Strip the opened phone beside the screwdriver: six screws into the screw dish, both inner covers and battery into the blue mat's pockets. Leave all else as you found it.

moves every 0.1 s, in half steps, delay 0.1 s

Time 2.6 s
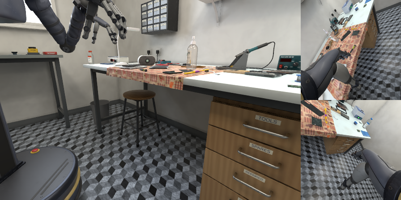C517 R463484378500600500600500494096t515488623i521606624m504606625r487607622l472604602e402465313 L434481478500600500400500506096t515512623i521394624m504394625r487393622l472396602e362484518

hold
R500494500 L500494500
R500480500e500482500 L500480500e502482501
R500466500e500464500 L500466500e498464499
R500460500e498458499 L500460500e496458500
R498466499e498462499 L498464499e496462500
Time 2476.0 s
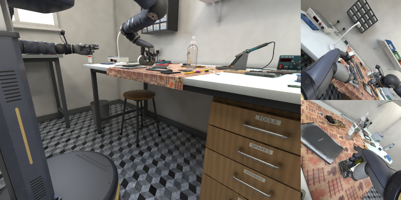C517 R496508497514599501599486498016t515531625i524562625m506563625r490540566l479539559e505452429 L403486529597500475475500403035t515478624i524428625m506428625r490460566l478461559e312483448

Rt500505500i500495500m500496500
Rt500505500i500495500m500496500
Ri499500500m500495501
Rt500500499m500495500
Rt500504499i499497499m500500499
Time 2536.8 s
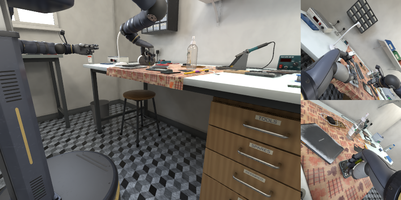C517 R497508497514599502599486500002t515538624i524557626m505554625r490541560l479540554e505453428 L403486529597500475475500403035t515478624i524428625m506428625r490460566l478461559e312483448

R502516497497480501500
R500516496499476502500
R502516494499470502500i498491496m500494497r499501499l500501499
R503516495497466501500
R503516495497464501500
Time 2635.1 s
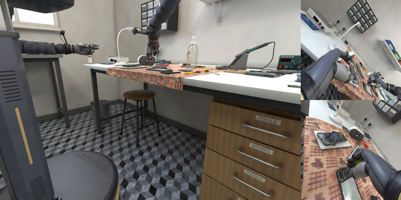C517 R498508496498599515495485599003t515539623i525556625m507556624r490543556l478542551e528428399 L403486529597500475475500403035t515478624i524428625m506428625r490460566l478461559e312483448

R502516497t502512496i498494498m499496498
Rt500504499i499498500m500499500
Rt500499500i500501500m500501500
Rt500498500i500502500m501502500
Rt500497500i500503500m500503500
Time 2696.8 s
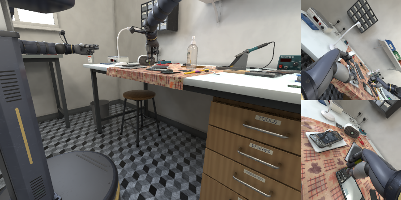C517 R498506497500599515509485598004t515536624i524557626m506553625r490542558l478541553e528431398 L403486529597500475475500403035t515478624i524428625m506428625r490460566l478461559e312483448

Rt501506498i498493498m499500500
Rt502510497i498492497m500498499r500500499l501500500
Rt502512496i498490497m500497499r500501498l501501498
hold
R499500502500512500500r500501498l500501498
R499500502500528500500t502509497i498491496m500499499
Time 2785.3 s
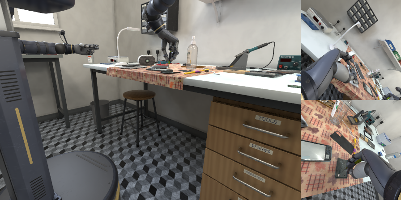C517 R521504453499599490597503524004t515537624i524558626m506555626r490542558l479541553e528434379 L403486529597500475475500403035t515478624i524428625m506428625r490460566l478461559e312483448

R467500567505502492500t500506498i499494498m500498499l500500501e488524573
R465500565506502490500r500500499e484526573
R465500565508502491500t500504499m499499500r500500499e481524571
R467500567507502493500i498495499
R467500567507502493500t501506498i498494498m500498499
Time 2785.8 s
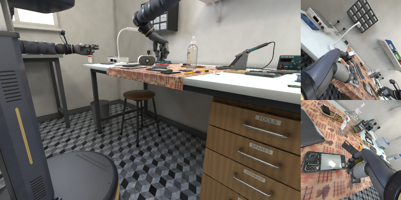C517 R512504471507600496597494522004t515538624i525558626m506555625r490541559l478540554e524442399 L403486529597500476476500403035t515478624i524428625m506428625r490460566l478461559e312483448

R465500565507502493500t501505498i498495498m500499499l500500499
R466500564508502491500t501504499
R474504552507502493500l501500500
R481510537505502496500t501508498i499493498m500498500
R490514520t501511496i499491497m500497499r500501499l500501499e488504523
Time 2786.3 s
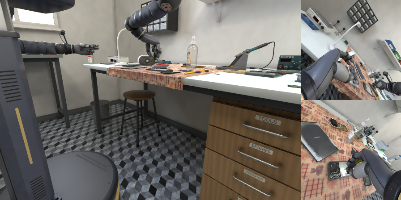C517 R504504489514599502597486519004t515537624i524558626m506555625r490541559l478540554e516447416 L403486529597500476476500403035t515478624i524428625m506428625r490460566l478461559e312483448

R497516505r500501498l500501498
R500510500t501508498i498493498m500498499
Rt501506498i498494498r500501498
Rm500499499
Rt501505498i498495498r499500500
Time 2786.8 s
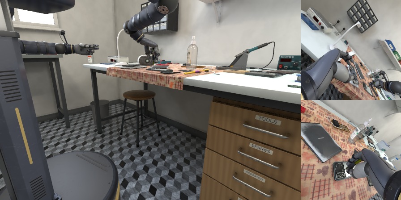C517 R502507492515599503597485518003t515538624i524558626m506555625r490542557l478541552e514448419 L403486529597500475475500403035t515478624i524428625m506428625r490460566l478461559e312483448

Rt501504499r500499501l500500501
Rt501506498i498494498r500499502
Rt502510497i499492497m500497499r500500501
Rt502513496i498491497r500501499l501500499
Rm500496499
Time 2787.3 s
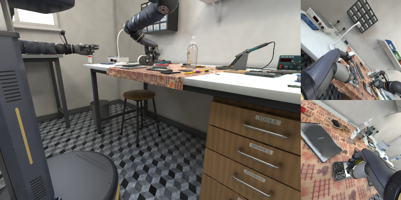C517 R502507492515599503597485518004t515538624i524558626m506555625r490542558l478541553e514448419 L403486529597500475475500403035t515478624i524428625m506428625r490460566l478461559e312483448

Rr500501498l500500498
Rt501509497i498492497m500497499
Rt501508498i499493498m500498499
R500500500t501506498m500499499
Rt501505499i499494498m501500500l501500501
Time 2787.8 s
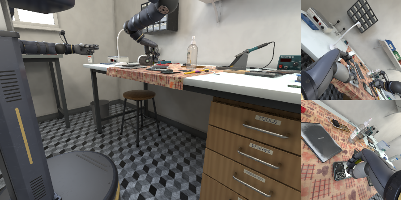C517 R502507492515599503597485518003t515538624i524558626m506554625r490543556l478541551e514448419 L403486529597500475475500403035t515478624i524428625m506428625r490460566l478461559e312483448

Rt501504499i499495498r500499502l501500502
Rt501503499i499496499r500499503
Rt500502499i499497499r500499503l500499503
R498502499r500499503l500499503
R499504497m500500499r500499503
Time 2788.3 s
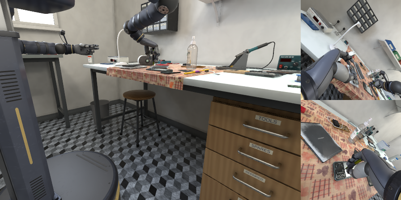C517 R502507492515599503597485518005t515537624i525558626m507555626r490542559l479541553e514448419 L403486529597500475475500403035t515478624i524428625m506428625r490460566l478461559e312483448

Rt500504499l501499502
Rt501506498i498495498m500499499l501500501
Rt501509498i498493498m500497499r500500499l500500499
Rt501511496i498492497m500496498r500500497l500500498
Rt501512496i498491497m500495498l500501498
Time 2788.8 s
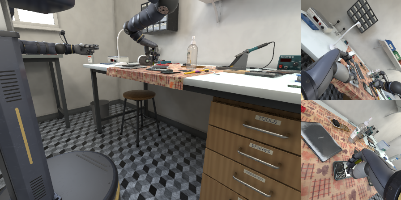C517 R502508492515599503597485518004t515538624i524558626m506555625r490541562l479540556e514449419 L403486529597500475475500403035t515478624i524428625m506428625r490460566l478461559e312483448

Rt501509497i498493498m500497499r500501497l501501498
Rr500501497l501501498
Rt501508498l500501498
Rt501506498i499494498m500498499r499501498
Rt501505499r499501500
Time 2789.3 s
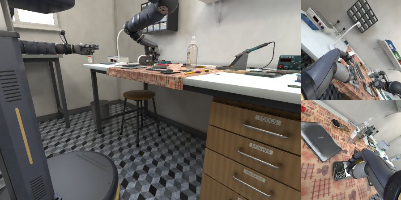C517 R502508492515599503597485518003t515538624i524558626m506555625r490542557l479541552e514449419 L403486529597500475475500403035t515478624i524428625m506428625r490460566l478461559e312483448

Rt501504499i499495498m500499500r500500501l500500501
Rt501503499i499496498m499500500r500499502l501499502
Rt500503499i499497499r500499503l501499503
Rt500502499r500499503l501499503
R501500498t501505499i499495499m501499500r500499503
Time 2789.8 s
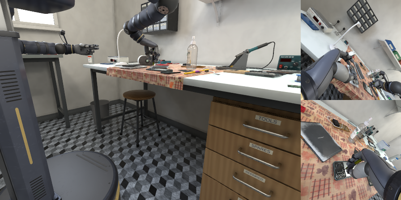C517 R502508492515599503597485518004t515537624i525558626m506555625r490542559l479541554e514449419 L403486529597500475475500403035t515478624i524428625m506428625r490460566l478461559e312483448

Rt501507498i498494498m501498499r500500501l500499500
Rt501508498i498494498r500501498l500500498
R498502499t501506498i498495498
R498504499t501505499m500499500
R500504500t500504499i499496499m499500500
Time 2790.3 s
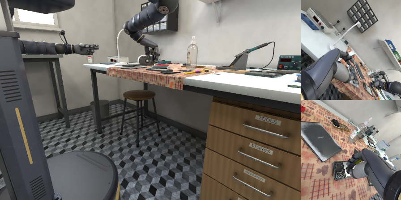C517 R502508491515599503597485518004t515538624i524558626m506555625r490542559l478540554e514449419 L403486529597500475475500403035t515478624i524428625m506428625r490460566l478461559e312483448

Rr500500501l500500501
hold
Rt501503499m501500500r500499501
Rr500499501l501500501
Rt501502499r500499502l501500501
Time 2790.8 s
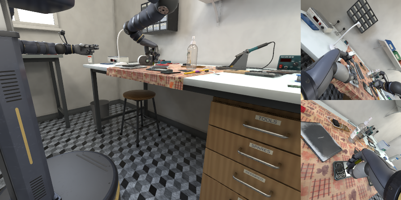C517 R502508491515599503597485518004t515537624i524558626m506555625r490541560l478540554e514449419 L403486529597500475475500403035t515478624i524428625m506428625r490460566l478461559e312483448

Rl501500502
Rt500504499l500500501
Rt501507498i499494497m500499499r500500499
Rt501509498i499493498m500498499r500501498l500500498
Rr500500497
Rt501511497i498492498m500496499r500500497l500501498
Rt501508497i498493497m500497499r500501497l500501498
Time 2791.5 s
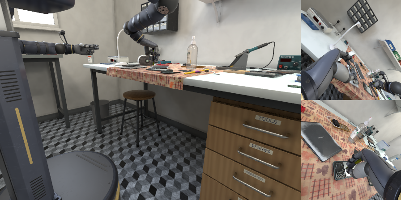C517 R502508491515599503597485518003t515538624i525558626m506555625r490541560l479540554e514449419 L403486529597500475475500403035t515478624i524428625m506428625r490460566l478461559e312483448

Rt501505499i498495498m500499500l500501498
R501500498t501503499
R501496498i499496499m500501500r500500501l501500501
R500496500t500503499i499496499r500499503l501499502
Rt500502499i499497499r500499504l501499503
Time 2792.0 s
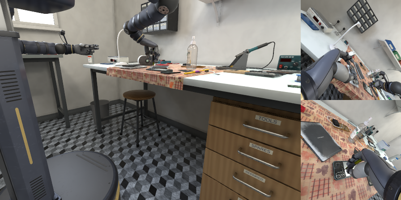C517 R502508491515599503597485518004t515537625i524558626m506555626r490542557l478541552e514449418 L403486529597500475475500403035t515478624i524428625m506428625r490460566l478461559e312483448

Rl500499503
Rt501503499i499496499m500499500r499500502
R498502499t501506498i499494498m500498499
R498506499t501510497i498492497m500496498r500501498l500500498
R500506500
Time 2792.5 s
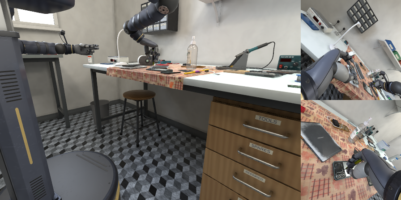C517 R502507491515599503597485518004t515537624i524558626m506555625r490541562l478540556e514449419 L403486529597500475475500403035t515478624i524428625m506428625r490460566l478461559e312483448

Rt501510497m500497499r500501497l501501498
Rt502511497r500501497l501501498
Rl500501498
Rt502510497r500501497
Rt501508497i499494498m500498499l500501498
Rt501506498m500499499
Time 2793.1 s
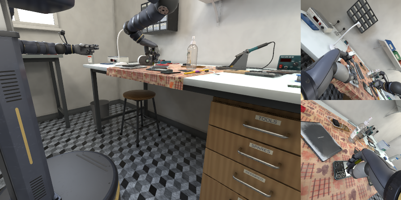C517 R502508491515599503597485518003t515538624i524558626m506555625r490543557l478541552e514449419 L403486529597500475475500403035t515478624i524428625m506428625r490460566l478461559e312483448

Ri499495498r499500500l501500500
Ri498494498m500499500r500499501
Rt501509497i498493497m500498499
Rt502511497i498492497m500497499
Rr500501499
Rt502511496m500497499l500500499
Rt502510497i498493498
R500500500t502509497m500498499
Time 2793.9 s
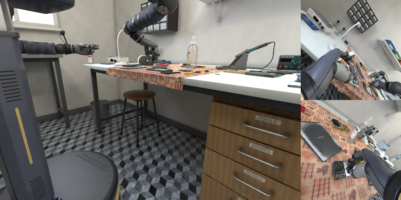C517 R502508491515599503597485518003t515538624i524558625m506555625r490543556l479541551e514449419 L403486529597500475475500403035t515478624i524428625m506428625r490460566l478461559e312483448

R500496500
R502496501t501508498
Rt501507498i499493498m500499500
Rt501506498i499494498
Rt501505498r500500501l500500501
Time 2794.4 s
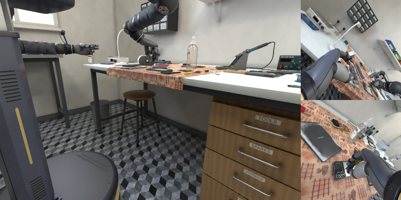C517 R502507491515599503597485518004t515538624i524558626m506555625r490543556l478541551e514449419 L403486529597500475475500403035t515478624i524428625m506428625r490460566l478461559e312483448

R500502500t501504499i498495498m500499500r500499502l500500502
R500506500t501503499r500499503
R500506500t501505499l501499502
hold
Rt501507498
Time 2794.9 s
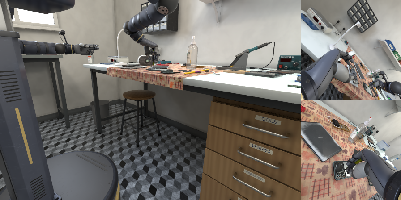C517 R502508491515599503597485518004t515537624i524558626m506555626r490542559l478541553e514449419 L403486529597500475475500403035t515478624i524428625m506428625r490460566l478461559e312483448

Rt501506498
Rt501505499
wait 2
Rt501504499
Rt501503499i499496499m500501500r500499501l500500501
Rr500499502
Rt500502499i499497499l500500502
Rt500503499r500500502
Rt501505499i499495499m500499500
Rt501508498i499494498m500498499r499500500
R500504500t501509497i499493498m500497499r499500497l500501498
R501506498t501507498i499494498m500498499
R501508498t501505499i499495499m501499500l500501498
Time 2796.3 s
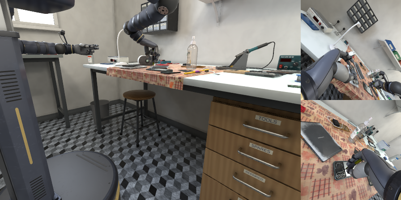C517 R502508491515599503597485518003t515538624i524558626m506555625r490541560l478541555e514449419 L403486529597500475475500403035t515478624i524428625m506428625r490460566l478461559e312483448

Rt501504499i499496498m501500500r500501499l501500499
Rt501504499l501499500
Rt501503499i499497499m500501500r500500501l501499501
Rr500499502l500499502
Rt501505499i498495499m500499500
Rt501506498
Rr500501499l501500499
Rt501504499m500501500
Ri499496498l501500500
Rr500500501
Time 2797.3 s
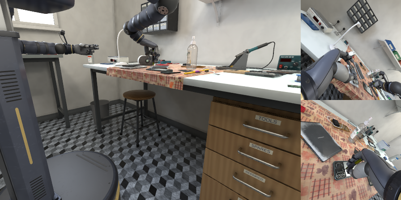C517 R502508491515599504597485518004t515537625i524558626m506555625r490542560l479540554e514449418 L403486529597500475475500403035t515478624i524428625m506428625r490460566l478461559e312483448

Rt501506498i499495498m500499500
Rt501508498i499494498r500500499l500500499
Rt501508497m500498499
Rt501503499i499497499m500499499r500500499
Rt500499500i500501500m500501500r500500501l500500501
Rt500498500i500502500m500503500
Rt500496500i500503500m500504500
Rt500496500i500504500m500505500
Rt500492500i499507500m500509501r500500502l501500501
Rt500494500i499505500r500499503l500500502
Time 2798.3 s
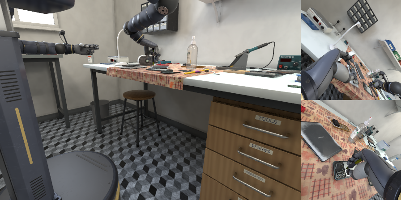C517 R502508491515599504597485518011t515534624i524561626m506559625r490541560l478540555e514449418 L403486529597500475475500403035t515478624i524428625m506428625r490460566l478461559e312483448

Rr500498503
Rr500499503l500500502
hold
R500508500500508500500r500500502l500500502
R500510500500520500500
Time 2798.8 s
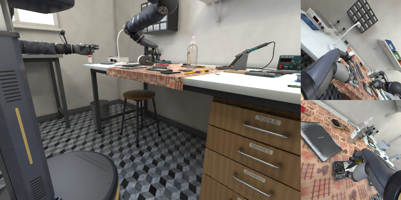C517 R502508491515599504597485518023t515528624i523566626m506566626r490540565l478540558e514449418 L403486529597500475475500403035t515478624i524428625m506428625r490460566l478461559e312483448

R498512499499526502500i500499500r500500501l501500501
R500512500499526502500l501499501
R500512500499516502500
hold
hold
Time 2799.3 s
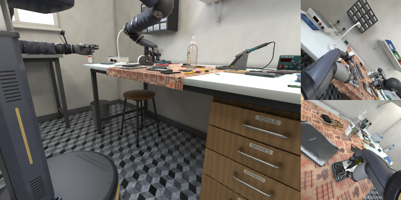C517 R502508492515599501599485499023t515528624i523565626m506566626r490540566l479539560e510452422 L403486529597500475475500403035t515478624i524428625m506428625r490460566l478461559e312483448

hold
hold
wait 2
R498510496t500504500i500495500m500495500
Rt500505500i500494500m500494500
R498512499500502500500i500494500m500494500
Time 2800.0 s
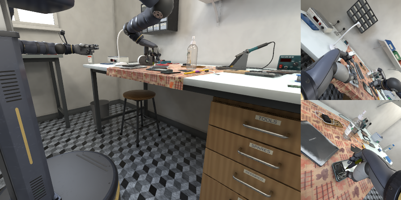C517 R502508492515599501599485499021t515528624i523564626m506565626r490540566l479539560e510452422 L403486529597500475475500403035t515478624i524428625m506428625r490460566l478461559e312483448

R500512500t500504500i500494500m500494500
Rt500504500i500494499m500494499
Rt500504500i500499499m500494499
Rt500504500m500499499
Rt500504500
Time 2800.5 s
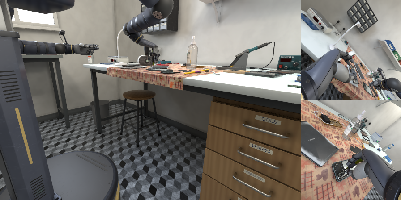C517 R502508492516599502599484498007t515535624i524558626m506556626r490540566l479539560e510452423 L403486529597500475475500403035t515478624i524428625m506428625r490460566l478461559e312483448

Rt500504499i499496499m500498499
Rt501510496i499492498m500493497r500500498l500500498
Rt502516494i498489497m500490496r500500497
Rt502517493i498489496l501500497
Rm499491496r500500497
R499514497r500500497l501501497
R500518496r500500497
R500520496497496501500r500500497l500500498
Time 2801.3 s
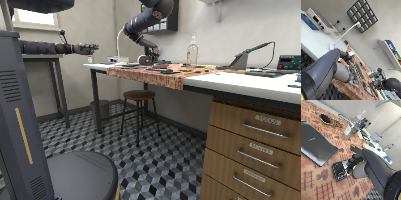C517 R502508492516599502599484498003t515538624i524557625m506554625r490540562l479539556e510452423 L403486529597500475475500403035t515478624i524428625m506428625r490460566l478461559e312483448

R499518497496492502500m500494497r500500497l500500498e503496495
R500518496498490503500e507494493
R500518496499488502500t501516494i498489496r500501498l500501498
R500518496497484501500
R500518496496482502500
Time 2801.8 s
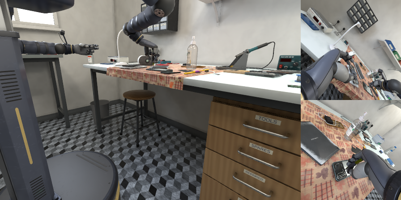C517 R502508491516599503599484505002t516538624i524557625m506553624r491540558l479540553e511451421 L403486529597500475475500403035t515478624i524428625m506428625r490460566l478461559e312483448

R500518496496480502500r499501499l500501499
R502518494499478502500
R502518494499476502500
R500518496497474501500t499516494r500502499
R500518496497474501500
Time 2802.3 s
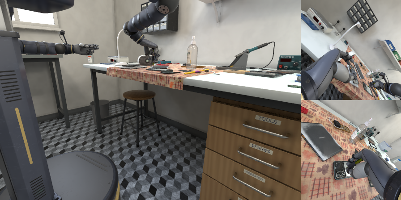C517 R502508491515599506596484523002t517538624i525557625m506552624r490541557l478541551e515449416 L403486529597500475475500403035t515478624i524428625m506428625r490460566l478461559e312483448

R500518496496476502500
R500518496496478502500t498516494m500497499
R500518496497480501500
R500518496499484502500e509492487
R500518496498486503500
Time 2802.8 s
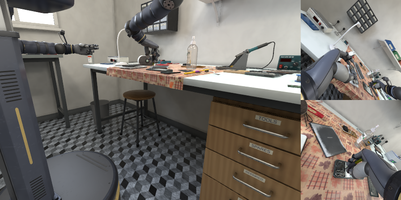C517 R502508491514599508589484543001t517539624i525558626m506551624r490543556l478541551e518446411 L403486529597500475475500403035t515478624i524428625m506428625r490460566l478461559e312483448

R500518496496488502500
R500518496497492501500t497515494i497488496m500498499
hold
hold
hold
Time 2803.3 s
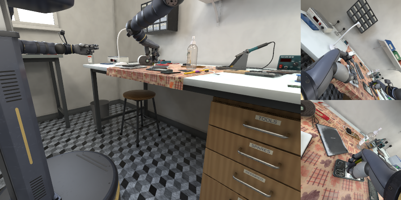C517 R502508491513599510585484550000t517539624i525558626m506551624r490543556l478541551e520444409 L403486529597500475475500403035t515478624i524428625m506428625r490460566l478461559e312483448

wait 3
R502518497497490501500t496515494i497487495
R502518497497482501500t496517493i497486494m500497499
R500518496497482501500
R502518494496482502500
R503518495496480502500
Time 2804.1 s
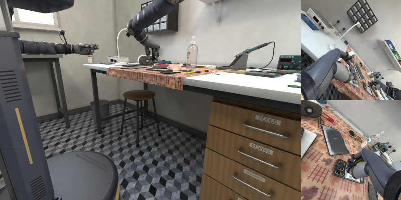C517 R502508491512599511579484560000t516540623i525557625m505550624r490543556l478541551e521443407 L403486529597500475475500403035t515478624i524428625m506428625r490460566l478461559e312483448

R503518495497480501500
R500518496497482501500
R500518496497482501500
R502518494497480501500
R502518494499482502500e507490485
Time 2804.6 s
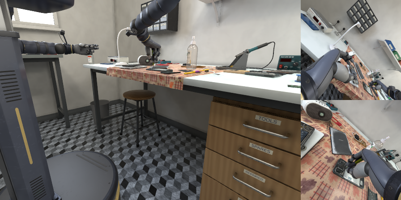C517 R502508490510599513567484572000t516540623i525556625m505550624r490543556l478541551e524441402 L403486529597500475475500403035t515478624i524428625m506428625r490460566l478461559e312483448

R502518497499488502500
R502518497496496502500
hold
Ri495486495
hold
hold
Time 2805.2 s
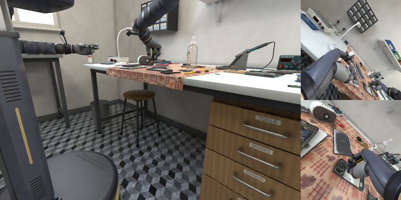C517 R502508490509599513562484577000t516540623i525557626m505551624r490543556l478541551e525439400 L403486529597500475475500403035t515478624i524428625m506428625r490460566l478461559e312483448

hold
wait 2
R502518497497490501500
R503518495497478501500
R503518495497476501500t496516493i497486494m501499499
R503518495497476501500
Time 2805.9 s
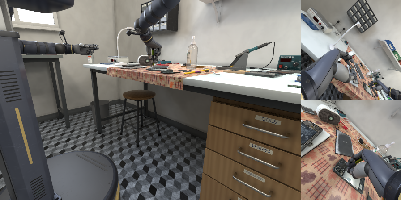C517 R502508490508599514554484583000t516540623i524558626m505550624r490543556l478541551e526438398 L403486529597500475475500403035t515478624i524428625m506428625r490460566l478461559e312483448

R503518495497474501500
R503518495497474501500
R503518495497476501500
R503518495497476501500
R505518496497476501500
